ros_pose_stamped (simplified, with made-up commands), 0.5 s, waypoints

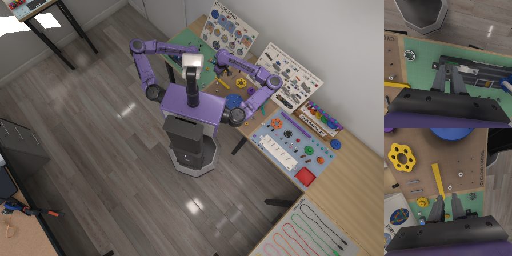R 411 -65 122, 0 0 -100, -88 48 0, 21. L 419 142 70, 0 0 -100, 48 88 0, 17. Base. Camera -390 -181 1374, 28 13 -95, 33 -94 -4
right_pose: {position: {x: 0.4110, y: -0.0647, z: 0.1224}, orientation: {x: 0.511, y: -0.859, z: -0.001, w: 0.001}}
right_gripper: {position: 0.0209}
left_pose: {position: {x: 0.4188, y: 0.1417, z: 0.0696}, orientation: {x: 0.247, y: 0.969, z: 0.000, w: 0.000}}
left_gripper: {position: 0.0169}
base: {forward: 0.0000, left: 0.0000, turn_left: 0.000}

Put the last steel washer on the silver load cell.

right_pose: {position: {x: 0.4111, y: -0.0646, z: 0.1225}, orientation: {x: 0.507, y: -0.862, z: 0.001, w: 0.001}}
left_pose: {position: {x: 0.4185, y: 0.1422, z: 0.0578}, orientation: {x: 0.251, y: 0.968, z: 0.001, w: -0.002}}
left_gripper: {position: 0.0089}
base: {forward: 0.0002, left: 0.0000, turn_left: 0.001}
